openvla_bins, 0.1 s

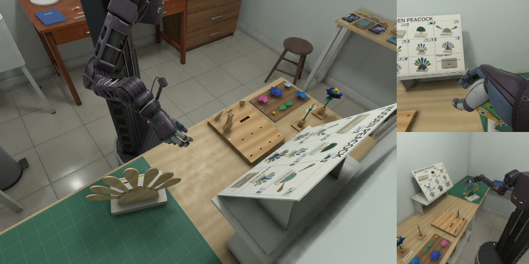R -36 10 696, 66 38 65, 26 69 -67, 31, tips 13 17 104, 20 61 105, 5 61 105, -9 34 55, -18 33 50. Base. Camera 791, 8 -62 -78

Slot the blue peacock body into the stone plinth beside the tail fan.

134 125 130 129 127 127 101 128 128 128 128 128 128 128 128 128 128 128 128 128 128 128 128 128 128
